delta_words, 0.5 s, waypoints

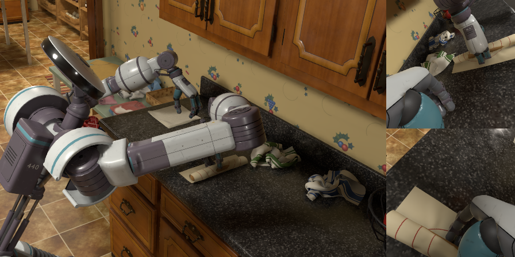R 152 1014 1572, 33 83 -45, -48 56 67, 33, tips 21 31 153, 30 85 154, 6 84 154. L 20 921 1863, 0 100 0, -89 0 46, 45, tips 21 -26 153, 30 -91 155, 6 -91 154. Base. Camera 1957, 3 47 88, 100 -6 0

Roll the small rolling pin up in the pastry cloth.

R left 2 up 1 away 2 tipaway 0 open 7t500497500i500503500m500505500 L right 0 open 1t500500500i500500500m500500500
